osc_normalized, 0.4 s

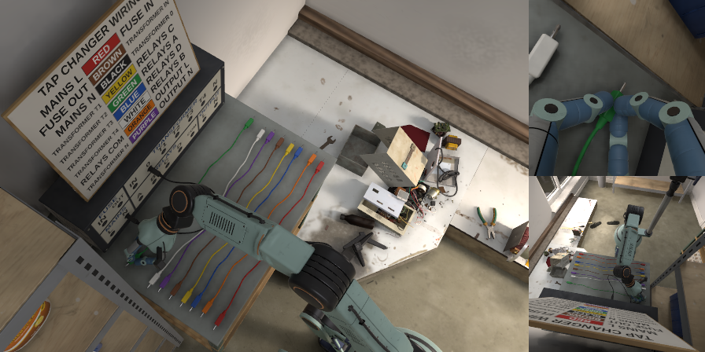R 655 133 17, 30 62 -72, 94 -5 35, 5, tips 0 -13 145, 5 3 142, -10 8 146. Base. Camera 298 244 1246, 16 -36 -92, -84 -54 7

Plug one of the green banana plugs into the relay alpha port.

[0.000, 0.001, 0.059, 0.000, 0.000, 0.000, 1.00, 0.000, 0.009, -0.004, -0.009, -0.003, -0.010, 0.014, -0.010, -0.011, 0.000, 0.000, 0.000]
